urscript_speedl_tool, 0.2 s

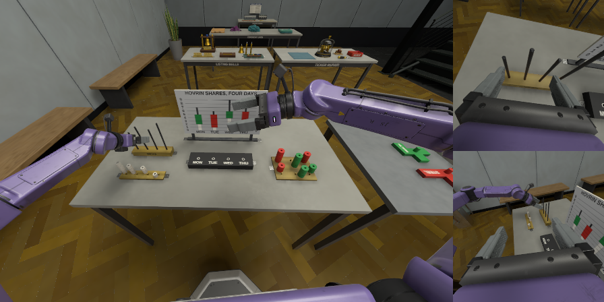R 24 244 377, -94 30 15, 14 -5 99, 94. L -424 472 531, 5 63 78, 100 0 -6, 93. Base. Head -4 46. Camera 608, 0 72 69, 100 0 0

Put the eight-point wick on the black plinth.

speedl(in_tool([-0.100, 0.045, -0.039, -0.39, -0.16, 0.17]), a=5) # right
rq_move(93) # right
speedl(in_tool([-0.012, -0.007, 0.050, 0.00, 0.00, 0.00]), a=5) # left
rq_move(91) # left
set_base([0.000, 0.000, 0.00])
set_head([0.00, 0.00])
